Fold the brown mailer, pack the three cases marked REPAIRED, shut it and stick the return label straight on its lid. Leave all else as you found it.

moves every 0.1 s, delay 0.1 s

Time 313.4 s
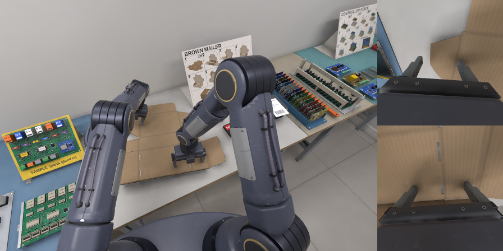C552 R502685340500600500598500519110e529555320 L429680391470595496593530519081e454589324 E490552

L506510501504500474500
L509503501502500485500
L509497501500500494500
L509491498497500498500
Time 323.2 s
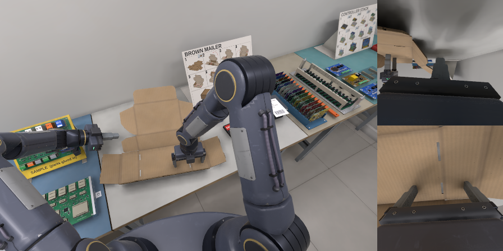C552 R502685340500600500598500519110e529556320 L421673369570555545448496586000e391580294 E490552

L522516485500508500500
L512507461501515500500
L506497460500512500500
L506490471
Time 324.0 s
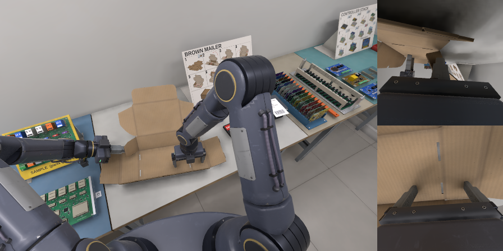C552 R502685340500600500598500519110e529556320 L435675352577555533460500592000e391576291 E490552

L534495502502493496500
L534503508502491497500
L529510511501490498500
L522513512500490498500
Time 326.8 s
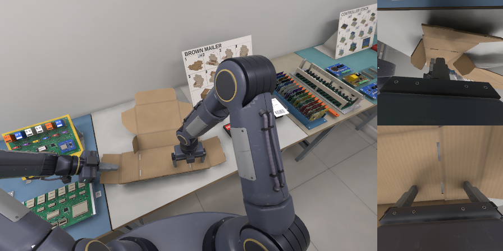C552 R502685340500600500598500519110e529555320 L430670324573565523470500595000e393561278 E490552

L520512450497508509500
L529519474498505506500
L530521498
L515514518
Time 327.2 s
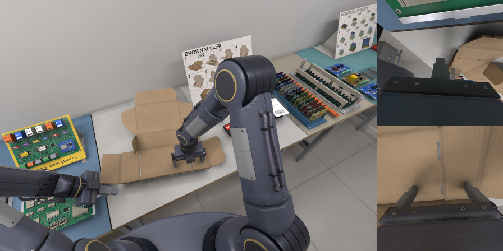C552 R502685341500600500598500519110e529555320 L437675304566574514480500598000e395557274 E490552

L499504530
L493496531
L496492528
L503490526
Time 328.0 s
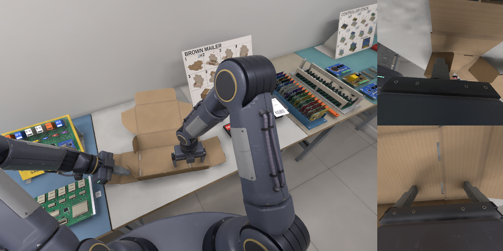C552 R502685340500600500598500519110e529555320 L443674325566574512481501598000e401559285 E490552

L530500506
L529505499
L527508493
L522508489
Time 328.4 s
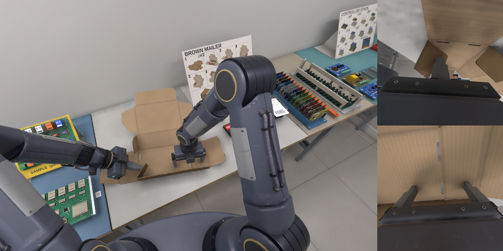C552 R502685340500600500598500519110e529555320 L455674328566574513481500598000e404560290 E490552

L516507489
L508504493
L502500498
L491495507
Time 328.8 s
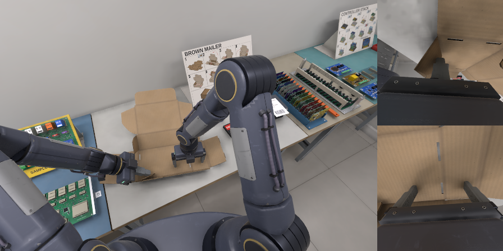C552 R502685340500600500598500519110e529555320 L462677325566574513480500598000e403562291 E490552

L481490513
L472489511
L469491504
L468496497
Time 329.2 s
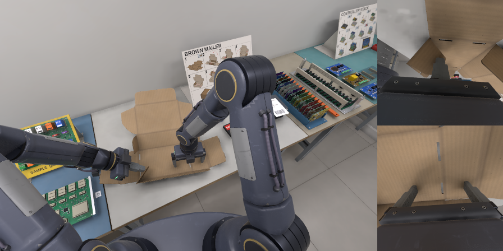C552 R502685340500600500598500519110e529555320 L455673328566574513480500598000e404559289 E490552

L472497492500500503540
L482487496498501511540
L491475503495501519540
L495468511494501526540e545463485
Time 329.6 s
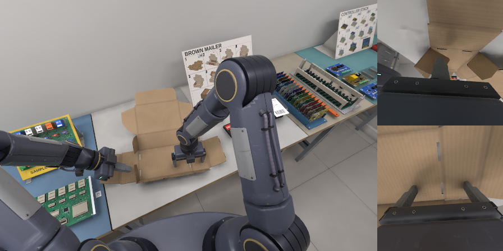C552 R503685340500600500598500519110e530555320 L443670326561579512481500598000e406554284 E490552

L495469518492501529540e543473490
L496479533488501527540e545491517
L499492543485502524540
L502500545485502520540
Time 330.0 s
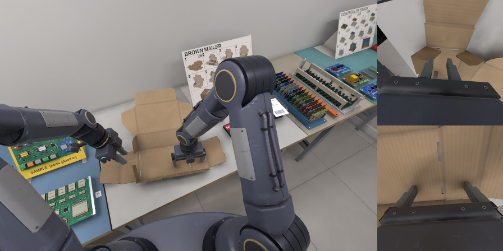C552 R502685341500600500598500519110e529555320 L440658335526596499482506598037e424543283 E490552

L503502538488501515540
L501501520493501508540
L500500505498501503529
hold
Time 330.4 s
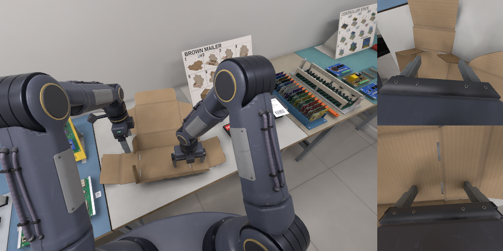C552 R502685340500600500598500519110e529555319 L440658349504598481481520596095e439551299 E490552

hold
L508507497
L514513494
L512514495
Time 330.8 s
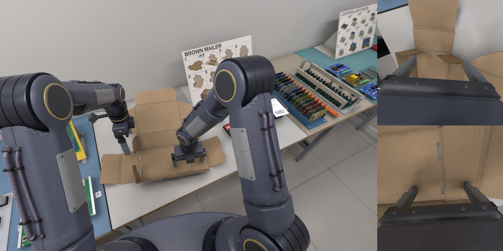C552 R502685340500600500598500519110e529555320 L441659349503598481481519596109e440552300 E490552

L505511497
L502507492
L503503485
L503504480
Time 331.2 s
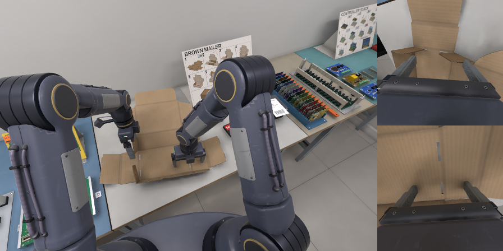C552 R502685340500600500598500519110e529556320 L444663347503598483481518597110e441552300 E490552

L504505479
L504507480
L504508480
L503510481
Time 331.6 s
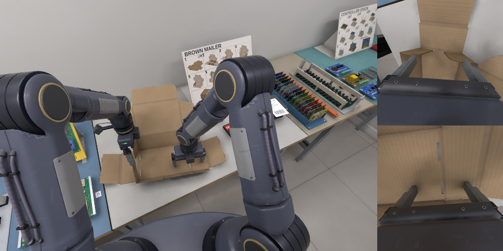C552 R502685341500600500598500519110e528556320 L446663340503599484481516597109e441548297 E490552

L503511483498500499500
L502512488501500500500
L501512494504500501485
L500510500503500500500
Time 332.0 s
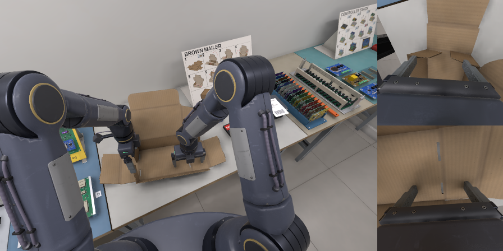C552 R502685341500600500598500519110e528556320 L447665334503599486481514597108e442546294 E490552

L499509506501500500472
L499509509500500500500
L500509507502500500475
L501509505505500501500
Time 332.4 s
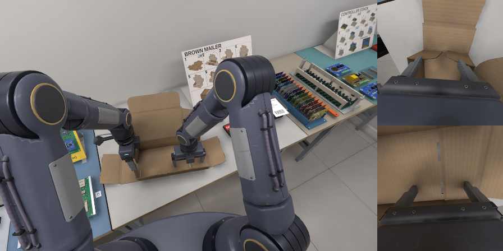C552 R502685340500600500598500519110e529555320 L447667336502600491481509598079e442546294 E490552

L502509503506500501500
L502511502504500501500
L502513500
L502514498
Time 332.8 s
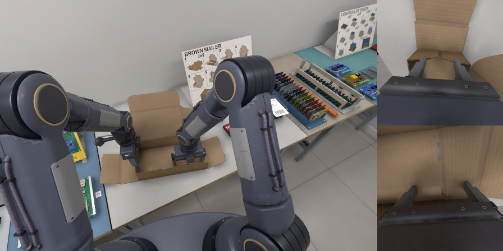C552 R502685341500600500598500519110e528556320 L447668339499600500480499598063e444545294 E490552

hold
hold
R501492500
R501471501499500500460
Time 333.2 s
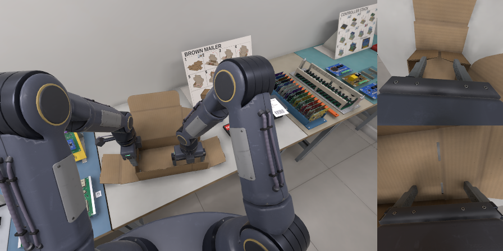C552 R502685341500600500598500519110e528556320 L447668339499600501480499598062e444545294 E490552

R501457502499502501460 L501513498
R503458501498505502460
R508469505495514504500
R512481509491522506460
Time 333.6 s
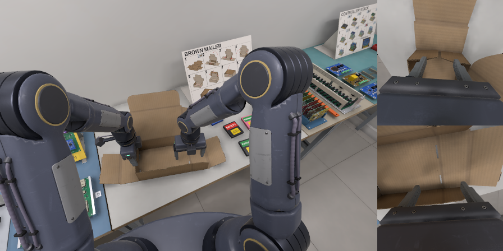C552 R503668341498600498599503513088e538547313 L447667339499600501480499598063e444545293 E490552

R515488512489527508460
R516492513487531510460
R517494513487532510460
R518494514487534510463
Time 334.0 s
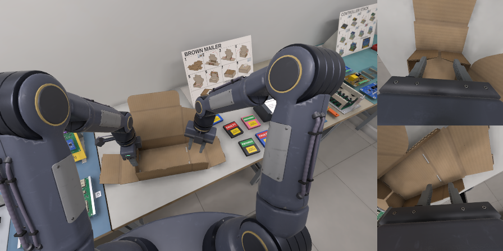C552 R510663346481597485594513469030e551547314 L447668338499600501480499598063e444545293 E490552

R517493515486534510500
R517493516486535511500
R517494518486535511500
R517495520486534511500
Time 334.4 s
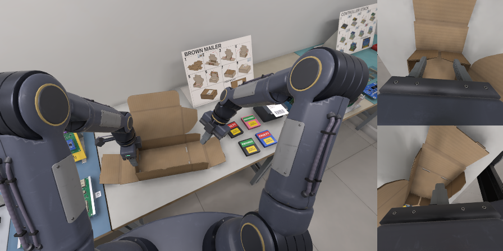C552 R517660353457588481563514423000e563550316 L447668338499600501480499598063e444545293 E490552

R516499523486533512500
R513504528487531514500e526521511
R505514536489524518500
R497525541492517520500
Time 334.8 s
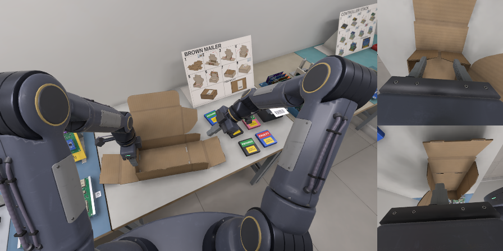C552 R523660365434574490518503402000e573556319 L447668339499600501480499598063e444545293 E490552

R485531535496509517500
R475532525499504513500
R467530512
R467524500501500502500
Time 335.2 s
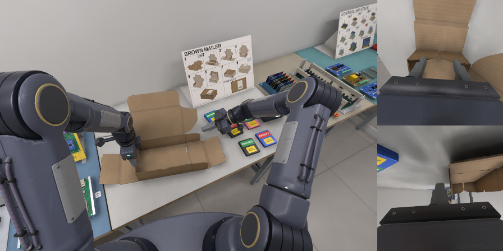C552 R516674378417556495505499400000e579578332 L447668338499600501480499598063e444545293 E490552

R480511488
R498501478
R506497473
R504498472 L501513498499501499500
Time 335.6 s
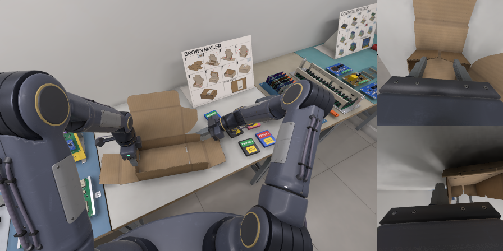C552 R511678372417556496505500400000e578582334 L447668338499600501480499598062e444545293 E490552

R498497471500500501500
R491494471499500503500
R482492473499502505500
R475493478500504507500
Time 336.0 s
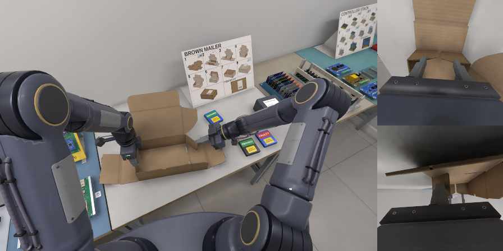C552 R509676360415553497504500400000e583578330 L447668338499600501481499598062e444545293 E490552

R471495486500507507500
R469497494500509506500
R470499501501509506500
R474500507501509505500
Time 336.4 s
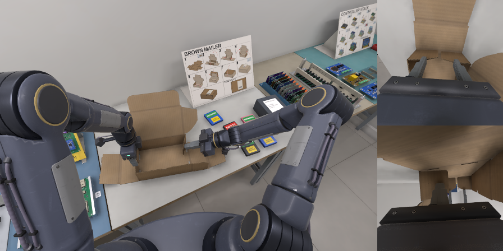C552 R496674355411545507493500400000e588583329 L447668338499600501481499598063e444545293 E490552

R481500510500508504500
R485500511500506504500
R491500509
hold
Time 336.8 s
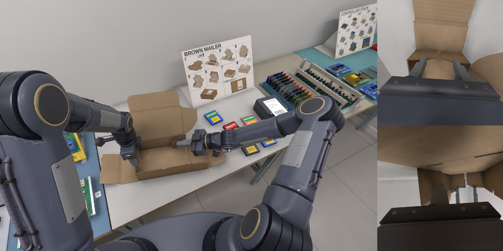C552 R489674359409539516482500402000e591593331 L447668338499600501481499598063e444545293 E490552

R507498494500497498500
R517497486500493496500
R525498487500490495500
R529500492499489494500
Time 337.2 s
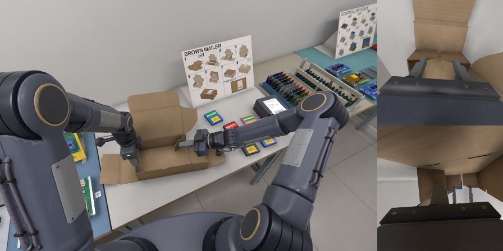C552 R493673356410542510489500401000e590589330 L447668339499600501481499598063e444545293 E490552

R531502501499489493500
R529503507500490493500
R518502506
R506501502500498498500
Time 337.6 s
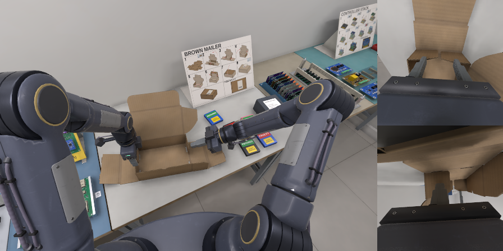C552 R506674357414550497504500400000e585578329 L447668338499600501481499598063e444545293 E490552

hold
hold
hold
hold
R499501499
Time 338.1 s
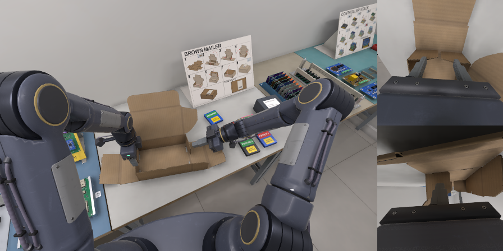C552 R507674357414551496505500400000e584578329 L447668338499600501481499598063e444545293 E490552

R498501499
hold
hold
hold
R517496487500499496500
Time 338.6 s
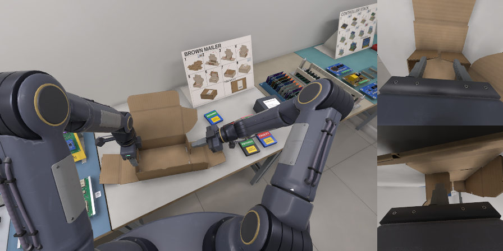C552 R506675357414551496505500400000e584578329 L447668338499600501481499598063e444545293 E490552

R536491472500498491500
R544490460501496488500
R543492450501494486500
R529499441501492485500
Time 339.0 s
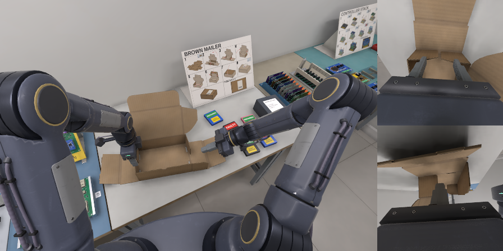C552 R519672347420560494508500400000e586567321 L447668339499600501481499598062e444545293 E490552

R511508440501491486500
R486518464501493492500
R469522492
R475513512500499499500
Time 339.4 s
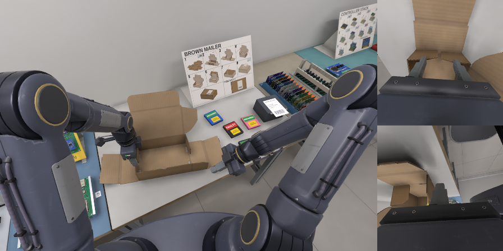C552 R524675326433574488518501402000e585559315 L447668339499600501481499598063e444545293 E490552

R489502521
R496498524
R494498525
R488497525
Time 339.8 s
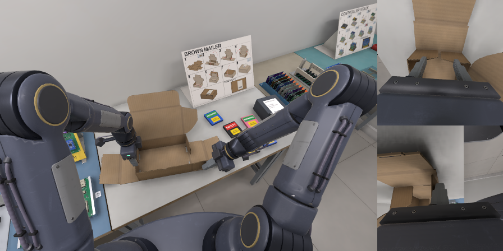C552 R518678333434574487519500402000e580562321 L447668339499600501481499598063e444545293 E490552

R482494524
R474493519500500500500
R470493512
R469495504
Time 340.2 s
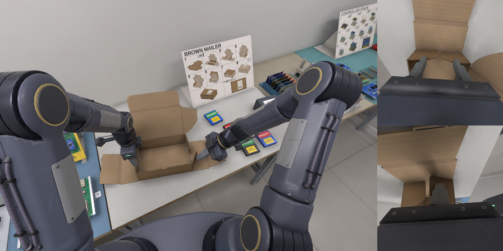C552 R510676342434574487519500402000e573563324 L447668339499600501481499598063e444545293 E490552

R472498496
R473499489
R477499484
R483499482
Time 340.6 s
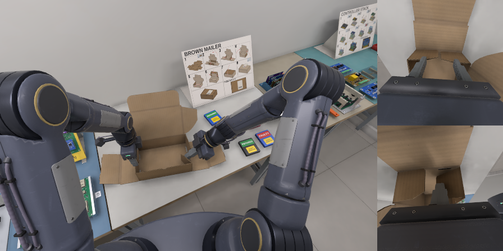C552 R498675341434574487519500402000e567563326 L447668339499600501481499598063e444545293 E490552

R489500482
R493500487
R498500495
R505499509
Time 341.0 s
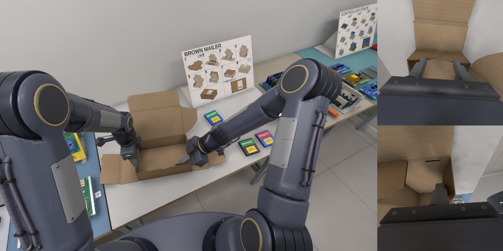C552 R493674335434574487519500402000e566563327 L447668339499600501481499598063e444545293 E490552

R513498521
R521498522
R527499517
R530501509
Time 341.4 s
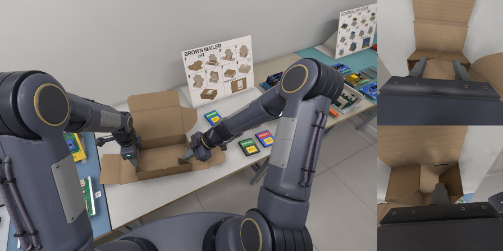C552 R498674341434574487519500402000e567562326 L447668339500600501481499598063e444545293 E490552

R529502502501499499500
R525496503507492496500
R519489507513484493500
R518483511518479491500
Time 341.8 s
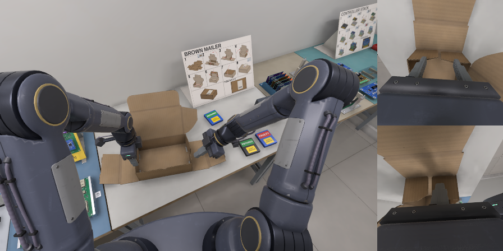C552 R510673344436576487524504403000e571560323 L447668339499600501481499598063e444545293 E490552

R520481512520476491500
R523480514522473490500
R525482515524472490500
R528487516525470493500
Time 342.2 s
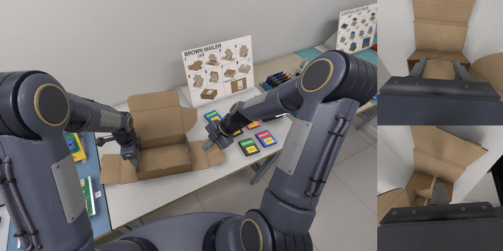C552 R519666350451587492557525422000e569551315 L447668339499600501481499598063e444545293 E490552

R530495516524468496500
R533505515522467500500
R534513514520467503500
R533516513519469505500
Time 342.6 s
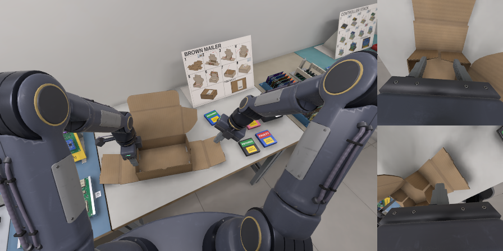C552 R533663356457590503586542470000e576550309 L447668339500600501481499598063e444545293 E490552

R528517511517471505500
R516523508513477503500
R503527506509485502500
R497518504505493501500
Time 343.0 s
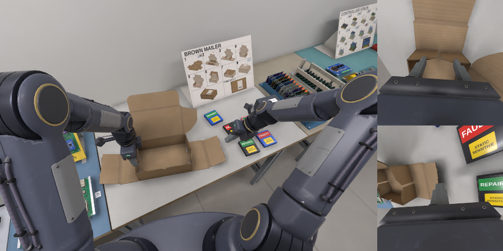C552 R544672361449586505585549517000e590561312 L447668339499600501481499598063e443545293 E490552

hold
hold
R499499499500500500500
hold
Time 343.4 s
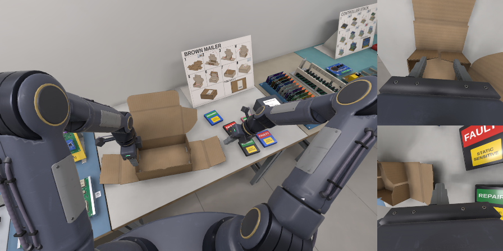C552 R544676362448585505583549525000e593565314 L447668339499600501481499598063e444545293 E490552

R499500500
R498502500
R492511502
R486519504500499500500
R484510502
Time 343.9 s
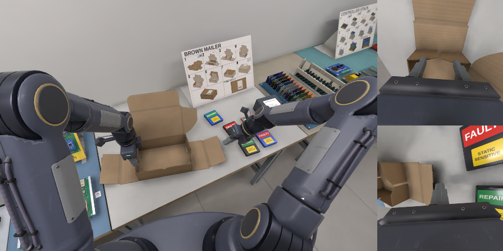C552 R543678363448585505583549525000e593566316 L447668339499600501481499598063e444545293 E490552

R485495498
R483482496
R479476496500500501512
R474473495
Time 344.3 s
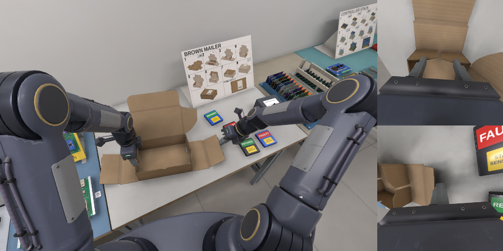C552 R536678363448585505583549526000e589566318 L447668339499600501481499598063e444545293 E490552

R470472494500500501535
R468475494
R467478493499499500534
R468485494
